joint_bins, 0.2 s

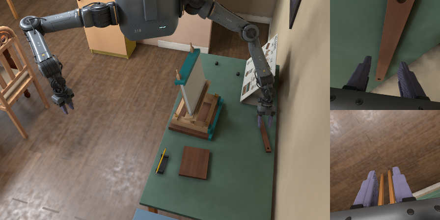R joints 102 91 -112 114 -81 -4 70, 329 -500 319, -1 0 -100, -67 74 0, 30. L joints 50 59 -112 50 0 18 90, 479 594 51, 49 -12 -87, 23 97 -1, 50. Torso joints 576. Base. Camera 1431 -195 1464, -65 12 -75, 21 98 -2

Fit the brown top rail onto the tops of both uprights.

128 128 128 128 128 128 128 82 116 108 133 95 131 140 132 137 128 128 128 128
